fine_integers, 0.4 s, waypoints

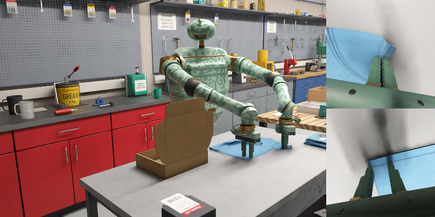R 553 -103 22, 1 0 -100, -98 -19 -1, 28. L 556 158 15, 1 -1 -100, 94 -33 1, 4. Base. Camera 1544 -1094 525, -86 47 -19, 48 88 -4
55319,-10280,2174,-24222,19901,-50,2786,55556,15784,1451,25468,18136,-36,361,0,0,0

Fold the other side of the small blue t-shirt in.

55467,-10218,1886,-24198,19909,-91,2786,55451,15817,1093,25498,18148,-82,0,3,12,-1
